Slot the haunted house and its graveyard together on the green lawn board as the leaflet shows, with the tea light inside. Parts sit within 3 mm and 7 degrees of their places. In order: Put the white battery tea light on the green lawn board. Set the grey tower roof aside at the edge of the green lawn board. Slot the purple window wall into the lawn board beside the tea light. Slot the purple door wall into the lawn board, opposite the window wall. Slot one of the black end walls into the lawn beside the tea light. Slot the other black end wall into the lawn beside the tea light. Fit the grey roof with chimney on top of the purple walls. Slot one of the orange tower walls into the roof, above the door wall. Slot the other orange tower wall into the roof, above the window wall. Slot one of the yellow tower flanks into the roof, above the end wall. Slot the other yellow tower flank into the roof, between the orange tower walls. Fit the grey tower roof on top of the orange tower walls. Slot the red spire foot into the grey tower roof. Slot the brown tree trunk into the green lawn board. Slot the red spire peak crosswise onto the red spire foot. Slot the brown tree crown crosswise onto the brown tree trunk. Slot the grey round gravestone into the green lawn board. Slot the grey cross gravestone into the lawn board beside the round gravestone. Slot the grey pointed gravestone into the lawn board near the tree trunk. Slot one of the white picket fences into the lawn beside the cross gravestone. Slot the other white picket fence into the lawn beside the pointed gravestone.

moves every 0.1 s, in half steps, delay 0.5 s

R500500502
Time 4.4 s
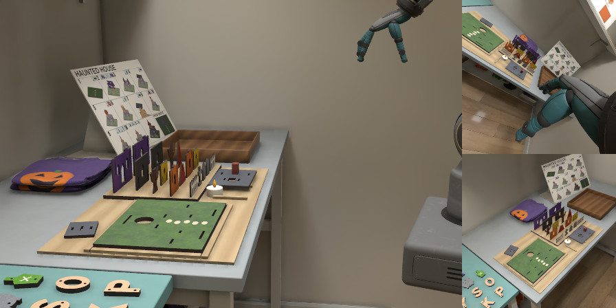C514 R588526586500600500410500543081t513490603i518589604m503590605e622489501

hold
R498502502e500490498
Re500478498
Re501466496
Re503462496
R500500500e502462498
Re500468498
R500498502e500476500
Re500486500
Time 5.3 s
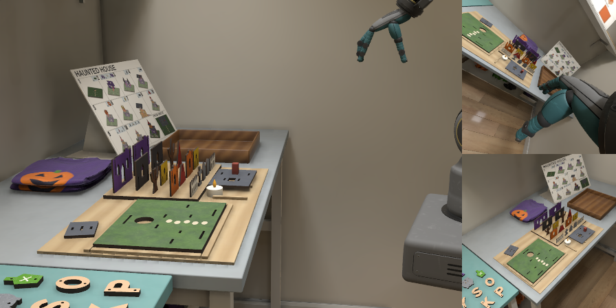C514 R588526586500600500410500543081t513490603i518589604m503590605e622488500

hold
hold
hold
B502499500
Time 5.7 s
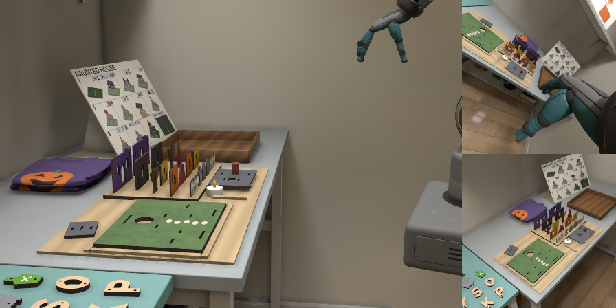C514 R588526586500600500410500544081t513490603i518589604m503590605e622481500

B510497500
R498500502 B523493500
B536489500
B547486500
B554484499
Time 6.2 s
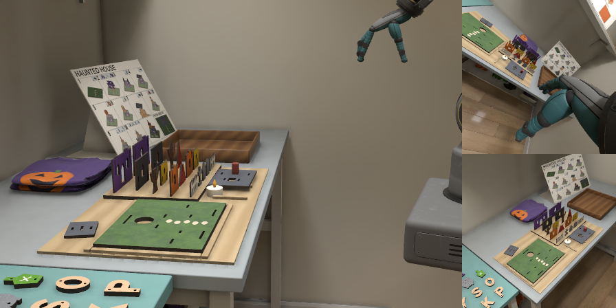C514 R588526586500600500410500543081t513490603i518589604m503590605e622479500

B558482499
B558482500
B555483500
B548485500
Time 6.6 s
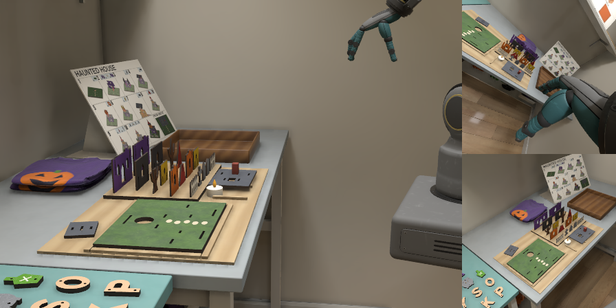C514 R581526592500600500410499544081t513490603i518589604m503590605e615479506

B538489500
B526492500
B513496500
hold
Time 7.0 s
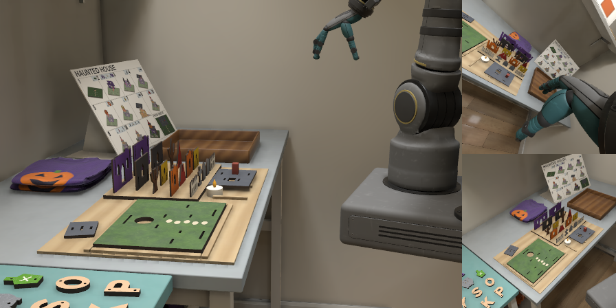C514 R563526610500600500410500544081t513490603i518589604m503590605e597479523

hold
hold
hold
hold
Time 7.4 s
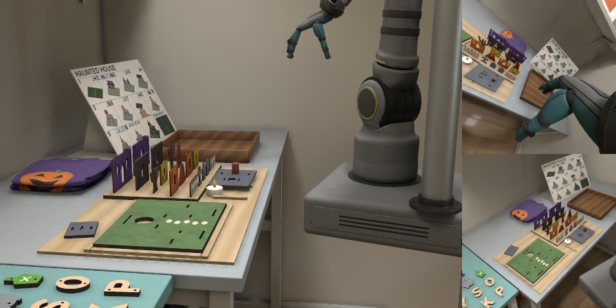C514 R549526622500600500410500544081t513490603i518589604m503590605e584479535

R494502501500498498500
R480512498499490494500
R457528492498476487500
R432548485497462483500
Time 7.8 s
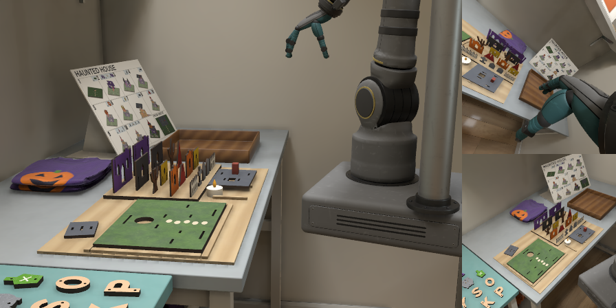C514 R549526622500600500410500544081t513490603i518589604m503590605e583479536

R409566474498448479500
R392580459496434477500
R381592442494422478500
R374596423491412484500e455510563
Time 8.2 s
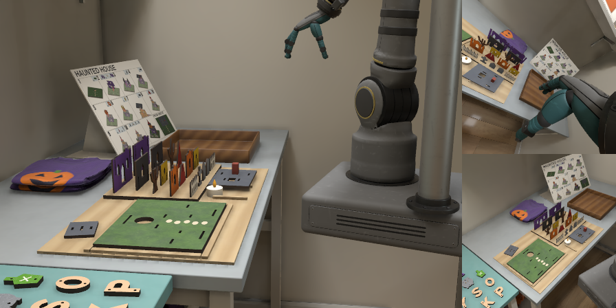C514 R548527622501600500409501542081t513490603i518589604m503590605e583479536

R376596403490408490500e461514566
R382586385486404499500e468518569
R388572372484404507500e473520568
R406550374485412515500e476522559
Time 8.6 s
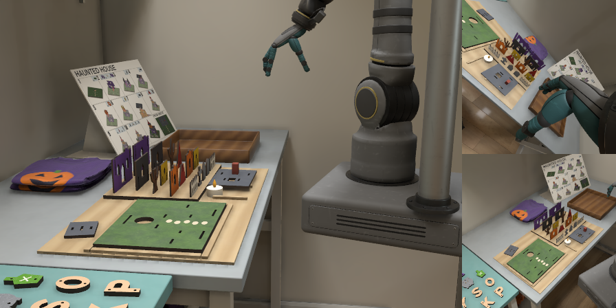C514 R534538617514599501402514512081t513490603i518589604m503590605e579479544

R423532381486422520500e482520551
R439514394486436522500e487520544
R454504414488450520500e491516535
R469498437491464517500e495514526
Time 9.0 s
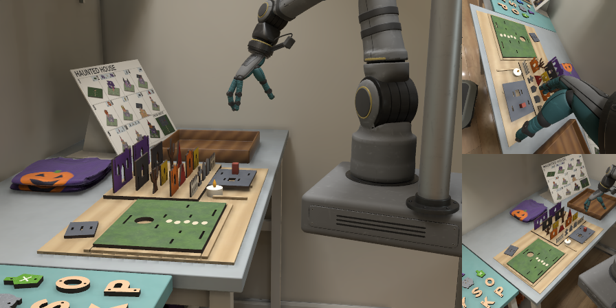C514 R511555601521598505412521456081t513490603i518589604m503590605e571481555

R483498464494478511500
R492498486
R498498498
hold
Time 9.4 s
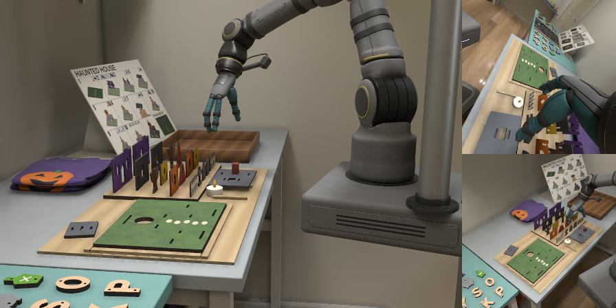C514 R495563579508600504445508417081t513490603i518589604m503590605e567485565

hold
hold
hold
R500492502t500501500i500499500m500499500
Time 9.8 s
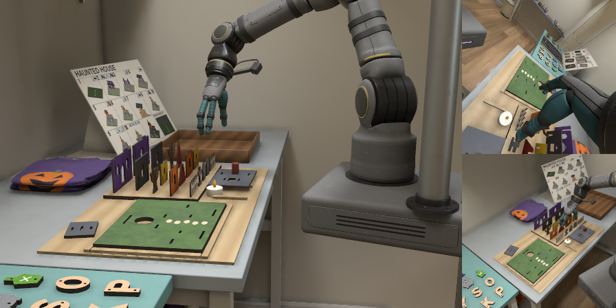C514 R491562570500600500459500409081t513490603i518589604m503590605e567487569

Rt500506501i500494501m500493500
R500520500t500511501i500488501m500488500
R500558500t500515501i500486501m500488500
R500590502t500512500i500489500m500488500
R500604502t500508500i500496500m500498500
R500600500t500501500m500499500
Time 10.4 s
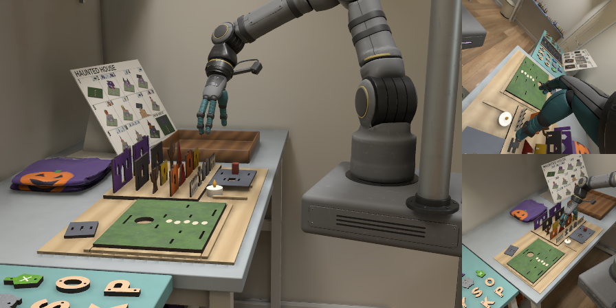C514 R491562570500600500459500409081t513490603i518589604m503590605e567487569

R500588500t500505500i500498500m500499500
R500566500t500501500i500498500m500496500
R500546502t500501500
R500524502
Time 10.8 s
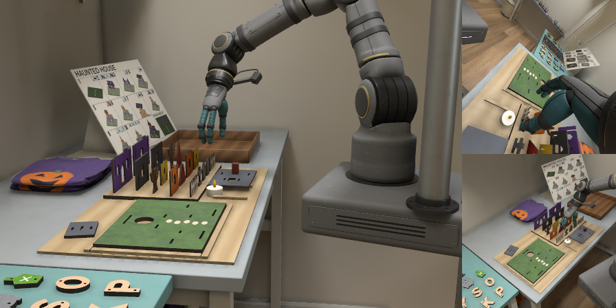C514 R491570570500600500459500409059t513504605i518574606m503576605e565489572

hold
hold
hold
hold
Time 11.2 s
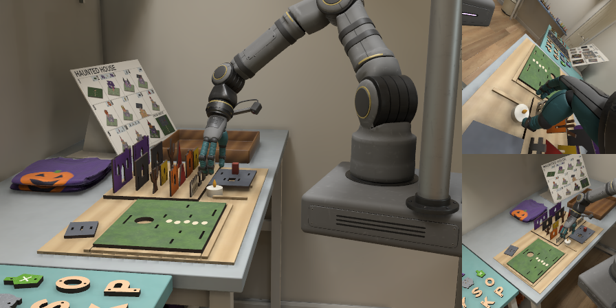C514 R491587570500600500459500409052t513508605i518572605m503574605e561496580

hold
R498508500
R498520502500502498500
R498530502
R498536500
R500534500
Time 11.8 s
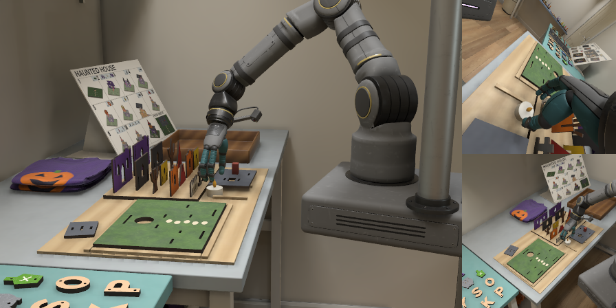C514 R491590570500600500459500409051t513508605i518572606m503572605e560497581

R500528500
R500516500
hold
hold
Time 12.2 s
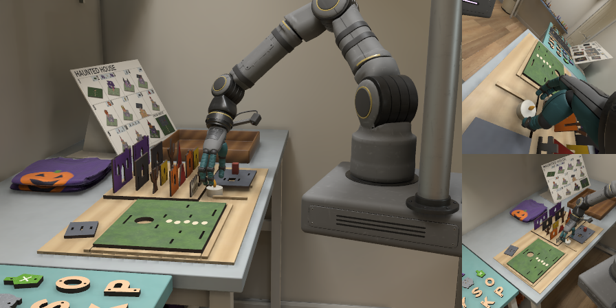C514 R491593570501600500459500409051t513508605i518572606m503572605e559499582

Rt500502500i500498500m500497500
Rt500504500i500496500m500495500
Ri500496500m500495500
Rt500504500i500495500m500495500
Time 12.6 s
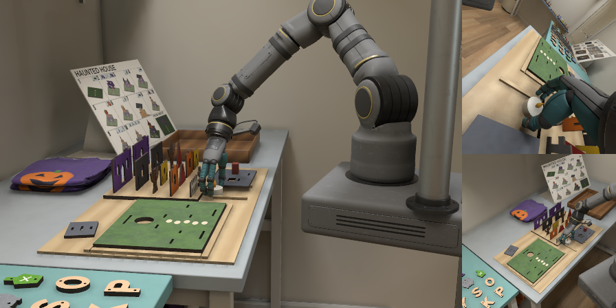C514 R491599570501600500458500409051t513508605i518572606m503572605e557502585

Rt500504500i500495500m500495500
Rt500504500i500495500m500495500
Rt500504500i500494500m500495500
Rt500504500i500494500m500495500
Rt500504500i500499500m500495500
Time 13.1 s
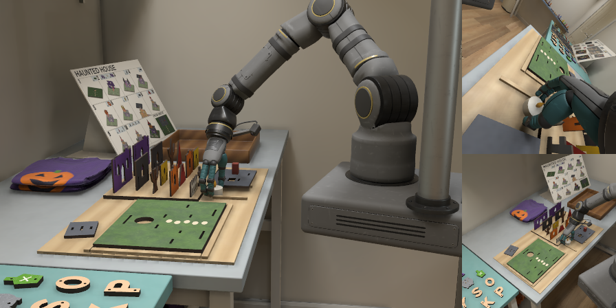C514 R491599570501600500458501409045t513510605i518568606m504568605e557502585

Ri500497499m500499499
Rt500507499i500497499m500498499
Ri500496499
R500498500t500508498i500495499m500496499
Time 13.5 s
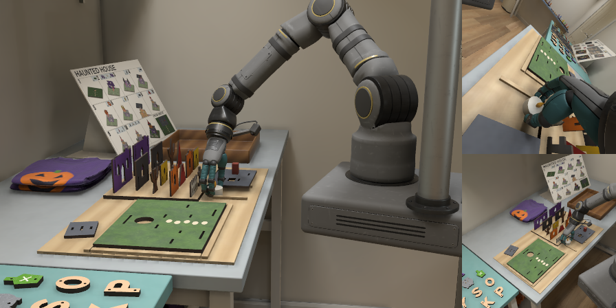C514 R491599570501600500458501409036t513514605i518564606m504562605e557502585

R500488500
R500478500t500507499
R500472502
R500472500
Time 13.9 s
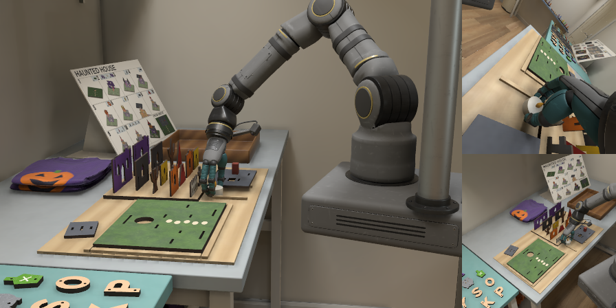C514 R491599570501600500458501409034t513515605i518561605m503561605e557502585

R500480500
hold
hold
hold
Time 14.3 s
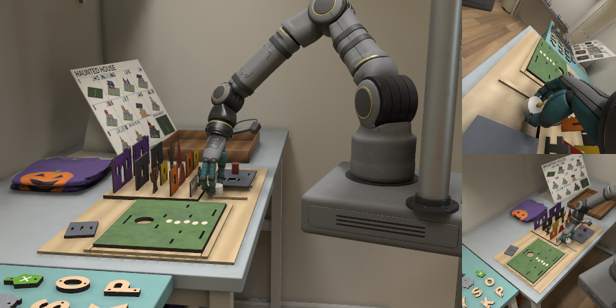C514 R491597570501600500458501409032t513516604i518561605m503561605e558501584

hold
R500484502
R498468500
R492446490
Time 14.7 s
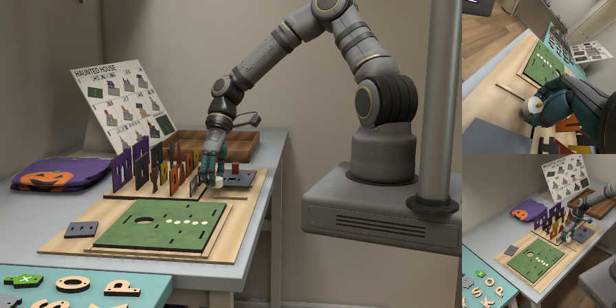C514 R491593570501600500458501409033t513515604i518561605m503561605e559499582

R483436474
R465446450497500495500
R449466427496500491500
R438492412494500489500
R433508405496500487500
R433518405496500487500
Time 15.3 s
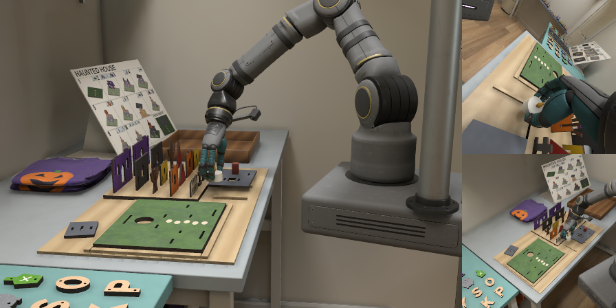C514 R490588570500600500458501409033t513515604i518561605m503561605e560496580

R433520405496500487500
R433520405494500489500
R435520406496500489500
R436520408496500489500
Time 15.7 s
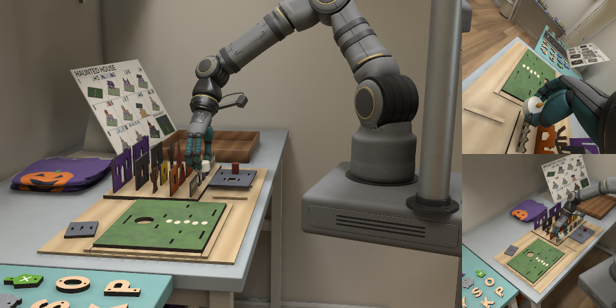C514 R482581558505600498459501409033t513515604i518561605m503561605e555495576

R439522413496500489500
R452528432
R468532455499502496500
R483532480
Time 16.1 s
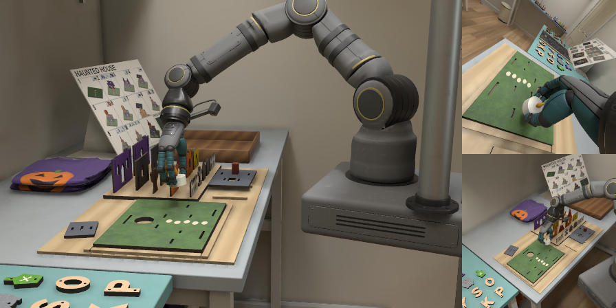C514 R470585540514599496459502409033t513515604i518561605m503561605e540502572

R493526495
hold
R500504502
R500500502
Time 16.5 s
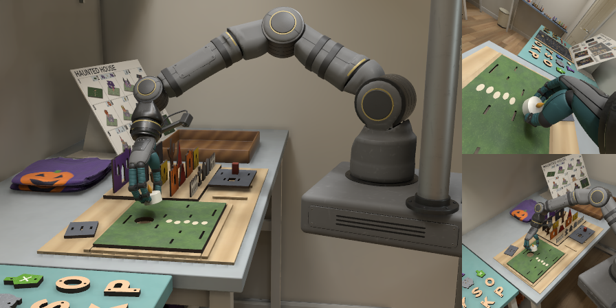C514 R459589524521597494459503409033t513515604i518561605m503561605e527512564

hold
hold
hold
hold
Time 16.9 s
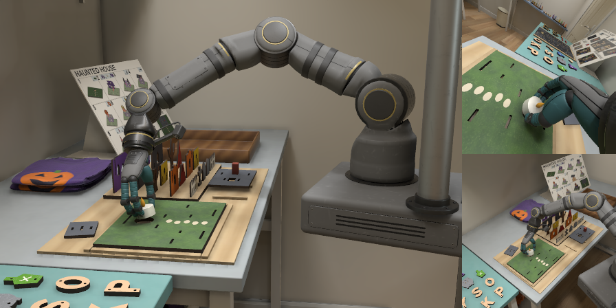C514 R457594521522597494459503409033t513515604i518561605m503561605e524516563

hold
hold
R502498502
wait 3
R500500502496500501500
R498504502
R498508502496500501500
R498508502
R498506502
R497504504
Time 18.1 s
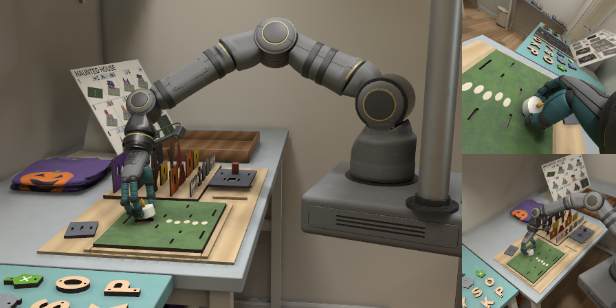C514 R457594521522597493459503409033t513515604i518561605m503561605e524516563

R497504504501500504500
R497502504502500509500
R500500500506500513500
R502500500509500518500
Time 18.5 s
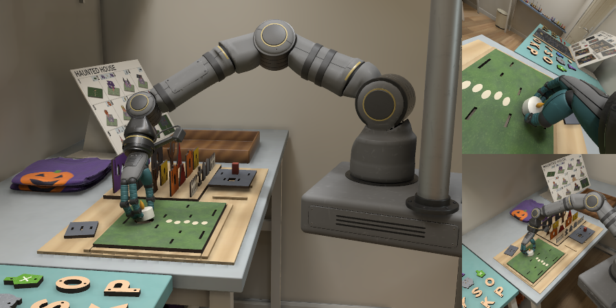C514 R456595521521597491459501409033t513515604i518561605m503561605e524518564

R506502499508500520500
R506502499509500518500
R504502501506500511500
hold
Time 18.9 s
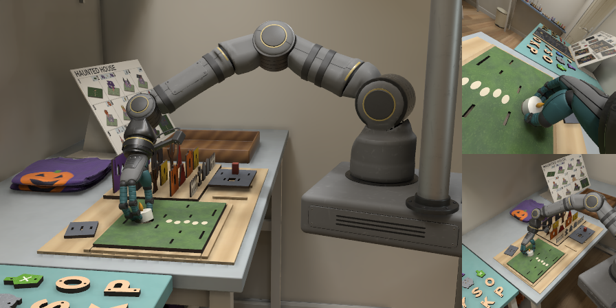C514 R455596521519598492459501409032t513516605i518561605m503561605e524518564

hold
R502498502
hold
hold
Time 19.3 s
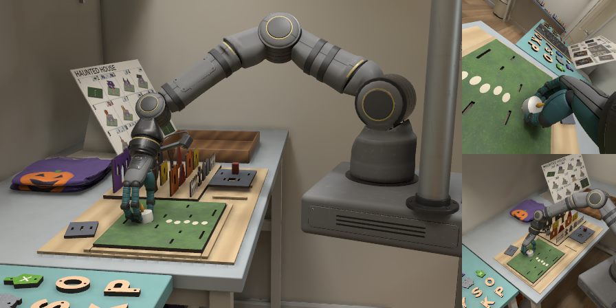C514 R456597521508600497458501409032t514516605i518561605m503561605e527513565

hold
R504500501506500511500
R506500499511500518500
R506502501509500516500
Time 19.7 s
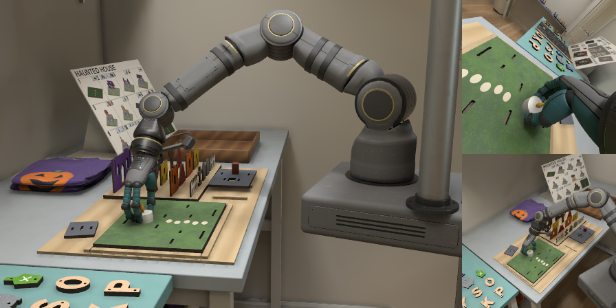C514 R456597521506600498458501409032t513516605i518561605m503561605e527512565

R502504500
R502504502
R502504502t499506499i500497500
Rt500502500i500499500m500499500
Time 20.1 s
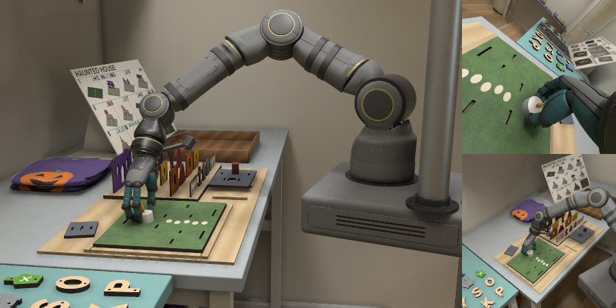C514 R456597521504600499458501409032t513516605i518561605m503561605e528511565

Rt500499500i500501500m500501500
Rt500498500m500501500
Rt500498500i500502500m500502500
Rt500497500i500503500m500503500
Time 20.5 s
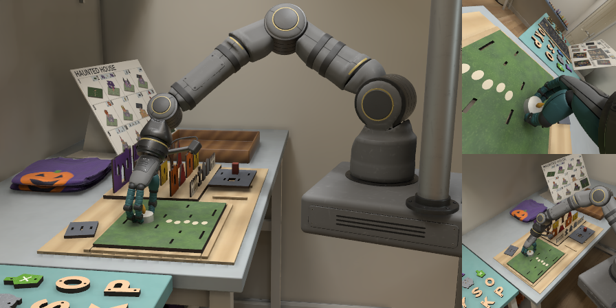C514 R456598521497600503458502409032t513516605i518561605m503561605e530509565

Rt500495500i500507500m500507500
Rt500493500i500511500m500511500
R500502500i500512500m500511499
Rt500497500i500511500m500509499
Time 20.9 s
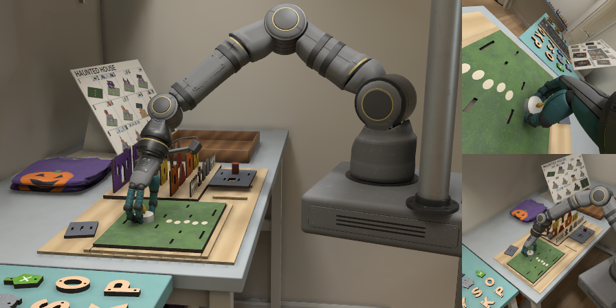C514 R456598521497600503458502409035t513514605i518562605m503562605e530509565

Rm500506500
Rm500499500
Rm500496501
Ri499502500
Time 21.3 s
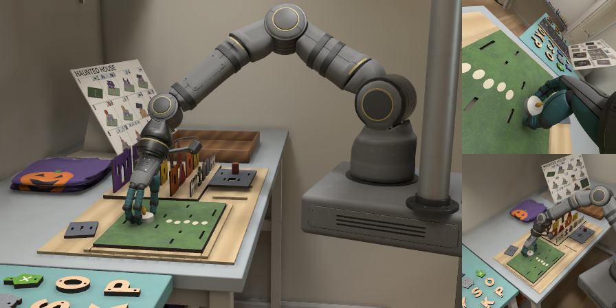C514 R457598521497600503458502409047t513509605i518568605m503569605e530509565

Ri499501500m500497500
Ri500498500m500497500
Ri500496500
Ri501495501
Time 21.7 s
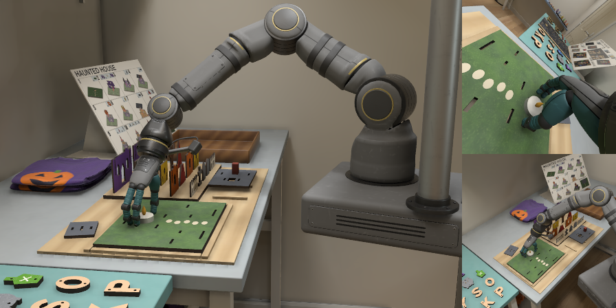C514 R456598521497600503458502409056t513507605i518575605m503575605e530509565

R502500502i500495501
R502492502
R502480500i500495500
R502464500i500498500m500501500
R502454498i500500499
R502456500i500501500
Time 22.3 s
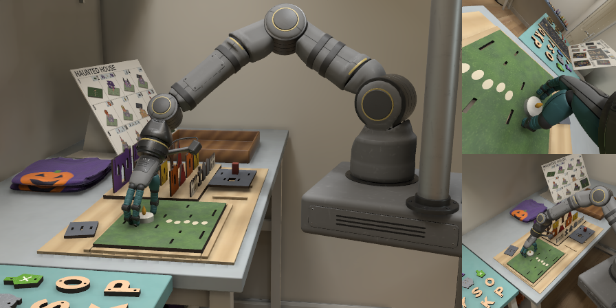C514 R456598521497600503458501409053t513507605i518575605m503571605e530509565

R500466500
R500480500i500501500
hold
hold
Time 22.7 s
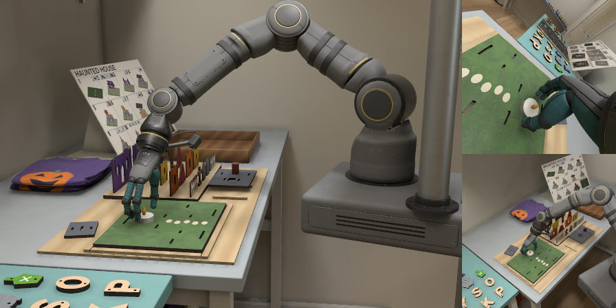C514 R457593521497600503458502409051t513507605i517570606m503571605e531507564

hold
hold
Rt500498500i500503500m500496499
Rt499493501i498509501m500482492
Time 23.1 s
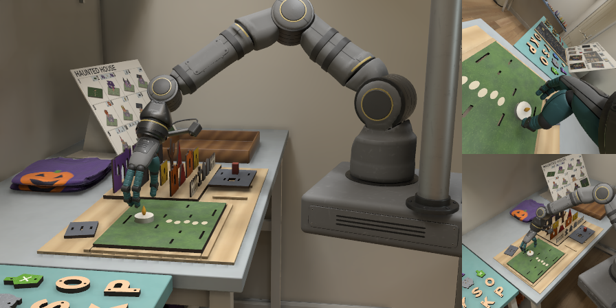C514 R457588521497600503458502409052t513507605i517571605m503571605e533504563

Rt500487500i497514500m501471476
Rt500485499i496513499m502471464
Rt500489498i497509498m502482469
Rm501493483
Rt500497499m500498494
Rm500499495
